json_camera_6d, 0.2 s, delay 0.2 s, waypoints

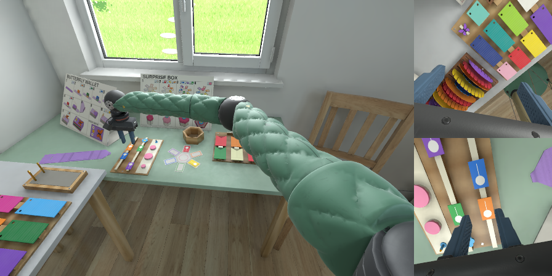R -377 13 906, 0 80 60, -100 -6 7, 36. L -710 198 139, -1 80 60, 90 -25 34, 110. Head -25 37. Camera 625, 1 -80 -60
{"right": {"position": [-0.377, 0.013, 0.906], "rotation": [-0.086, 0.596, -0.798, -0.996, -0.055, 0.066], "gripper": 0.036}, "left": {"position": [-0.710, 0.198, 0.139], "rotation": [-0.427, -0.546, 0.721, 0.904, -0.253, 0.345], "gripper": 0.110}, "head": [-0.441, 0.642]}

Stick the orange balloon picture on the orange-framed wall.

{"right": {"position": [-0.383, 0.011, 0.908], "rotation": [-0.090, 0.601, -0.794, -0.996, -0.060, 0.067], "gripper": 0.036}, "left": {"position": [-0.709, 0.198, 0.139], "rotation": [-0.428, -0.546, 0.720, 0.904, -0.253, 0.345], "gripper": 0.110}, "head": [-0.428, 0.641]}
